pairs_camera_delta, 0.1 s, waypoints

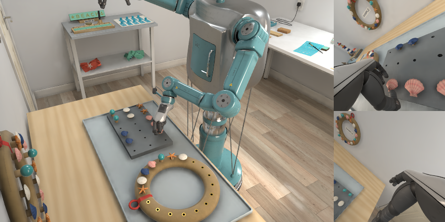R -225 -471 1174, 0 82 58, -89 25 -37, 96, tips 15 -12 123, 21 106 124, 4 106 125. L -32 94 1235, -1 83 56, 36 -52 77, 24, tips 16 -20 106, 16 -74 107, 7 -44 74. Base. Camera 820, 0 -82 -57

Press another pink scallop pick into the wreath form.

R: position x=+0 y=+0 z=+0 rotation rx=-0.2 ry=+0.1 rz=-0.2 | L: position x=+0 y=+5 z=+3 rotation rx=+0.1 ry=+0.2 rz=+0.3 grip=-1 thumb thumb_x=+0 thumb_y=+0 thumb_z=-1 index index_x=+0 index_y=+1 index_z=+0 middle middle_x=+0 middle_y=+0 middle_z=+0 | base forward=+1 left=+1 turn_left=+0.0
